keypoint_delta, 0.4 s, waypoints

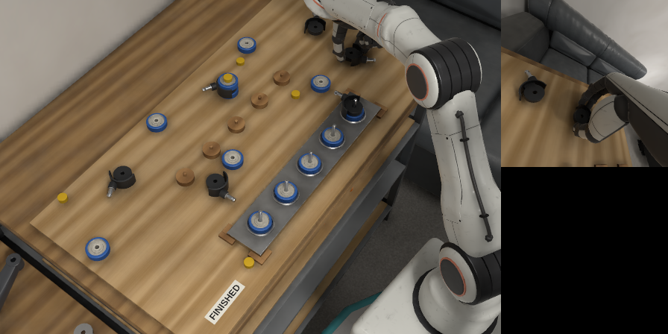R 257 1149 1185, 0 100 0, 81 0 59, 47, tips 22 32 177, 34 99 178, 9 101 178, -14 57 94, -31 55 84. Base. Camera 1190, 0 82 58, 100 1 0

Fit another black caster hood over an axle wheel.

R500500500513501510485501489t500509499i499494500m500495500r500500498l501500499
